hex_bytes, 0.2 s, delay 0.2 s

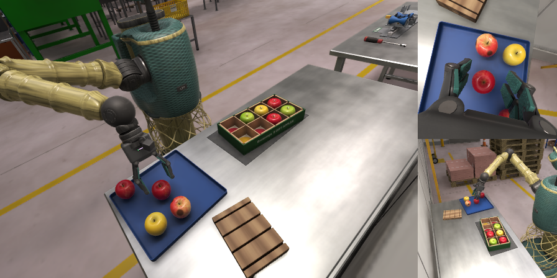R -232 501 392, 25 90 -36, -81 -1 -59, 73. Camera 599, -9 67 74, 99 14 0

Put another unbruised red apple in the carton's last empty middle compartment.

7AE7F98B48008007FF5A0
